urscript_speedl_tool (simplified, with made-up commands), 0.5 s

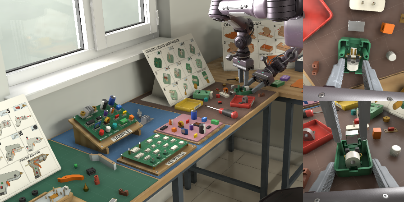R 456 720 1990, -81 45 -38, -42 1 91, 65. L 422 673 1973, 3 100 2, -41 -1 91, 31. Base. Camera 1478, -2 36 93, 100 6 0

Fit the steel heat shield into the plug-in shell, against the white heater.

right: speedl(in_tool([0.000, 0.000, 0.000, 0.00, 0.00, 0.00]), a=5)
right: rq_move(126)
left: speedl(in_tool([0.117, -0.001, 0.010, 0.00, 0.07, -0.04]), a=5)
left: rq_move(153)
set_base([0.000, 0.000, 0.000])
